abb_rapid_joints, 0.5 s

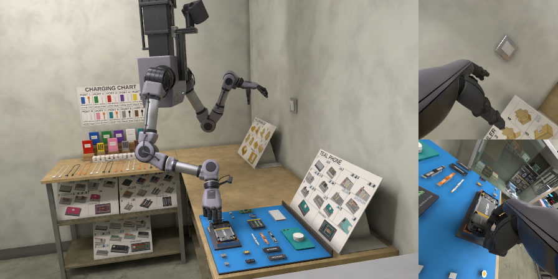R joints -12 21 89 -18 -73 89, 341 -506 39, 0 0 -100, 18 -98 0, 0, tips 15 39 108, 21 49 109, 5 43 70, -11 41 62, -27 38 56. L joints 18 14 140 0 -100 0, 480 345 444, 35 24 -91, -93 1 -35, 96, tips 15 12 123, 26 -105 124, 5 -106 125, -16 -106 122, -40 -102 103. Torso joints 570. Base. Camera 554 -1721 665, -18 96 -22, 98 17 -5
T_ROB_R: MoveAbsJ [-11.8,20.6,89.1,-17.6,-73.4,89.3], vmax, fine, tool0;
T_ROB_R: g_MoveTo 0.0;
T_ROB_R: Set_thumb [15.1,39.2,107.6];
T_ROB_R: Set_index [21.1,49.4,108.9];
T_ROB_R: Set_middle [5.0,43.3,70.4];
T_ROB_R: Set_ring [-11.5,40.9,62.4];
T_ROB_R: Set_little [-27.1,37.6,56.3];
T_ROB_L: MoveAbsJ [18.2,13.9,139.9,0.0,-100.2,-0.1], vmax, fine, tool0;
T_ROB_L: g_MoveTo 96.0;
T_ROB_L: Set_thumb [15.0,12.0,123.1];
T_ROB_L: Set_index [25.9,-105.4,124.4];
T_ROB_L: Set_middle [5.0,-106.2,125.3];
T_ROB_L: Set_ring [-16.1,-106.3,121.7];
T_ROB_L: Set_little [-39.7,-102.0,103.2];
Set_torso [569.8];
Set_base [0.0,0.0,0.0];

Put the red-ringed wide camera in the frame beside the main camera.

T_ROB_R: MoveAbsJ [-11.7,19.8,87.7,-18.4,-72.2,89.7], vmax, fine, tool0;
T_ROB_R: Set_thumb [16.2,41.4,107.4];
T_ROB_R: Set_index [21.1,48.3,108.7];
T_ROB_R: Set_middle [5.0,43.3,71.4];
T_ROB_R: Set_ring [-11.3,40.5,62.5];
T_ROB_R: Set_little [-27.1,37.6,57.3];
T_ROB_L: MoveAbsJ [18.1,14.3,140.0,0.3,-100.3,0.2], vmax, fine, tool0;
T_ROB_L: Set_thumb [15.0,11.9,123.1];
